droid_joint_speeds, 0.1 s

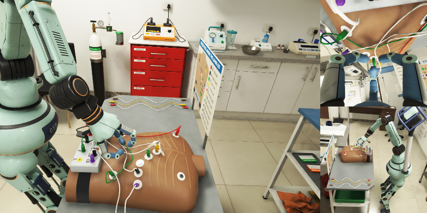R joints 44 27 109 63 36 -150, 465 -297 161, 55 13 -83, 46 78 42, 26, tips 0 -21 133, 18 11 133, -18 10 133. Torso joints 303. Base. Camera 538 -828 631, 5 86 -50, 100 -2 6

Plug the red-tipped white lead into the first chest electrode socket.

[-0.35, -0.27, 0.24, -0.73, 0.03, 0.42, 0.82, 0.000, 0.000, 0.000, 0.000, 0.000, 0.000, 0.000, 0.000, 0.000, 0.000, 0.000, 0.000, 0.00]
